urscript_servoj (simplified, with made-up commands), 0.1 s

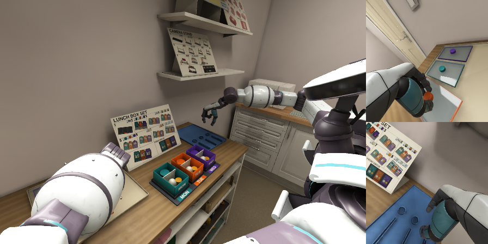R joints 130 71 -103 108 70 -58 41, 752 -394 155, 0 0 -100, 100 5 0, 26, tips 21 26 153, 22 90 155, 8 54 93. L joints 131 69 -114 113 53 -87 108, 690 462 70, -1 0 -100, -52 -86 0, 21, tips 21 -36 152, 34 -77 154, 9 -78 154. Torso joints 422. Base. Camera 178 552 628, 60 -69 -41, -73 -68 7
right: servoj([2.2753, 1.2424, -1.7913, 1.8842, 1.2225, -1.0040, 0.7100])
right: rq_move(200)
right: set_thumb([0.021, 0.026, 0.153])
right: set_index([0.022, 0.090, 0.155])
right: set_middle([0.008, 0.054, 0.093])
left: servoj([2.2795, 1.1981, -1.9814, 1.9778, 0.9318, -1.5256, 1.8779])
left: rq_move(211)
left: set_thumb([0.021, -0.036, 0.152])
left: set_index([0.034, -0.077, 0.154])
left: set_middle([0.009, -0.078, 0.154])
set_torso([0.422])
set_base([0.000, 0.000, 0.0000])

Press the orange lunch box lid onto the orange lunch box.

right: servoj([2.2783, 1.2437, -1.7894, 1.8852, 1.2241, -1.0063, 0.7087])
right: set_middle([0.009, 0.054, 0.092])
left: servoj([2.3205, 1.1726, -1.9922, 2.0713, 0.9310, -1.5064, 1.8287])
left: rq_move(242)
left: set_thumb([0.022, -0.043, 0.152])
left: set_index([0.033, -0.073, 0.153])
left: set_middle([0.009, -0.075, 0.153])
set_torso([0.421])
set_base([0.000, 0.000, -0.0001])
